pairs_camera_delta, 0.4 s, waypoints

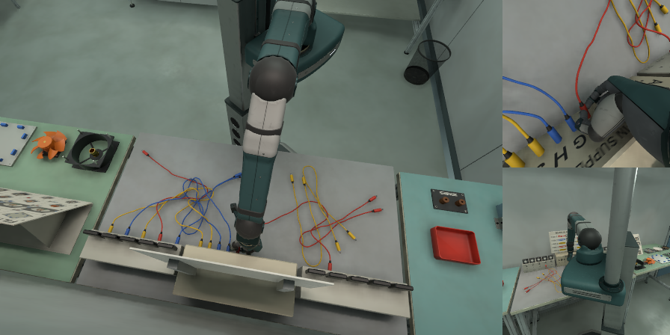R -47 281 865, -62 55 56, 77 27 58, 1, tips 20 35 107, 19 56 108, 7 45 62. Base. Camera 943, -1 -44 -90

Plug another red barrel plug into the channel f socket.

position x=-1 y=+5 z=-4 rotation rx=-4.1 ry=-4.0 rz=-3.5 grip=-1 thumb thumb_x=-1 thumb_y=+15 thumb_z=-8 index index_x=+3 index_y=-14 index_z=-9 middle middle_x=+0 middle_y=+0 middle_z=+0 | base forward=+0 left=+0 turn_left=+0.0
